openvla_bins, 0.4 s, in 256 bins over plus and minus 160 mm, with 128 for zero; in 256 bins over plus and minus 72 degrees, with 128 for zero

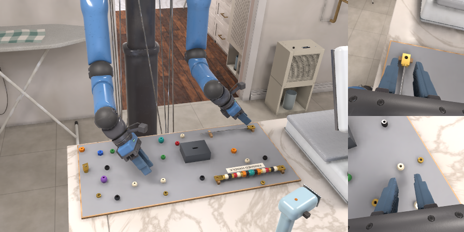R -92 177 1235, 58 77 27, -6 38 -92, 32. L 298 11 1501, 66 50 56, 26 55 -79, 30. Base. Camera 921, 3 -82 -57

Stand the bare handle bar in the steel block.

167 140 132 143 147 127 86 128 128 128 128 128 128 82 128 128 128
